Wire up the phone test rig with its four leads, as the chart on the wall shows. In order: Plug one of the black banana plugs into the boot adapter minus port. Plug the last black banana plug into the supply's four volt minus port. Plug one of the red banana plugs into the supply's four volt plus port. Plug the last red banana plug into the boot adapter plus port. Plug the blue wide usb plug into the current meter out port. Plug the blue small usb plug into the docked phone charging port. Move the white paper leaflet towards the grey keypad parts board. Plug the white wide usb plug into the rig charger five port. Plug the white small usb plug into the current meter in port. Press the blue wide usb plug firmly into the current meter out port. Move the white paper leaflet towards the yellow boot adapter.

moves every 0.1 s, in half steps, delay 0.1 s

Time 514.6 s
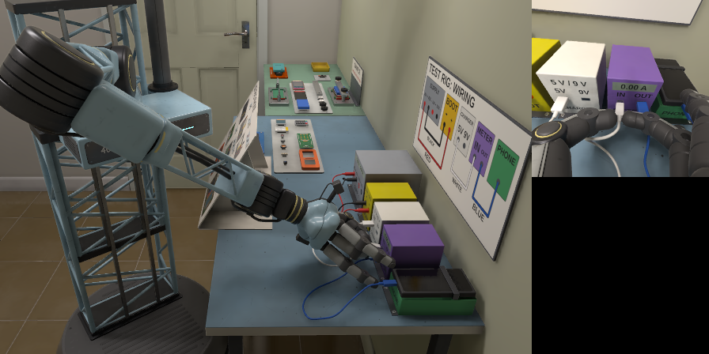C530 R558658448588547497498497400006t500484658i530594676m500512660r470594677e423550403

hold
hold
R502500500
hold
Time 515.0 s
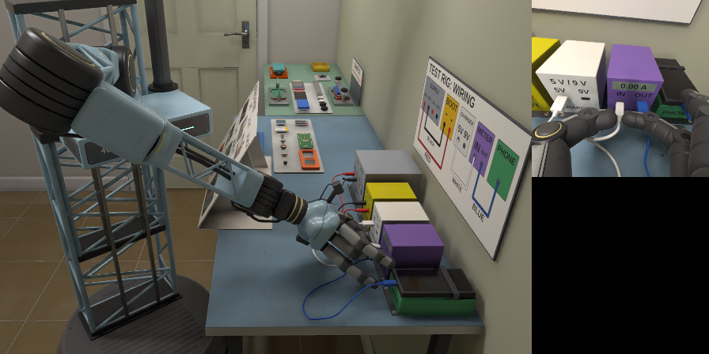C530 R558658448588547497498497400005t500484658i530594676m500512660r470594677e423550403

hold
R502502500500500502500t500506497m500491495r500501500
Rt500507496m500490494
R500502500500500504500t500508496m500488494
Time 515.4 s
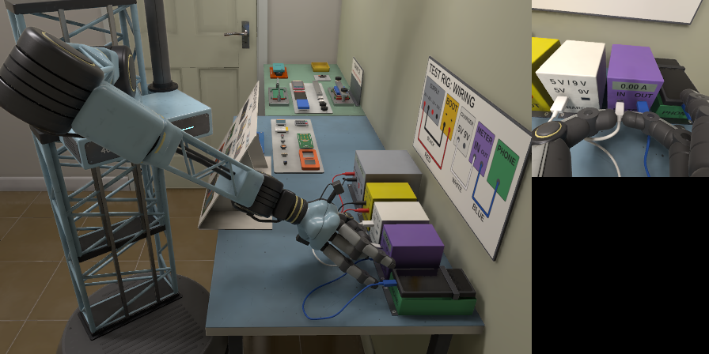C530 R558658448588547497498497400006t500484658i530594676m500512660r470594677e423550404

R500502498500500504500m500487493
R502502500500500504500m500488494r500499500
R502502500502500504500t500507496m500490494
R502502500502500504500t500508496m500488494
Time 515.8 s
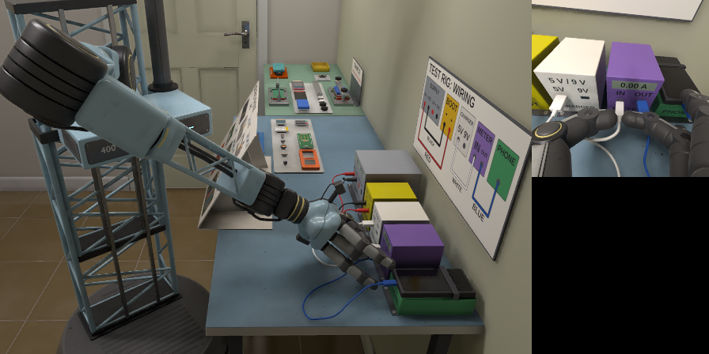C530 R558659448587549497498497400005t500484658i530594676m500512660r470595677e425547404

R500502500500500504500t500509495m500487492
R500502500499500506500m500486492
Rt500508496m500488494
Rt500505497m500492496
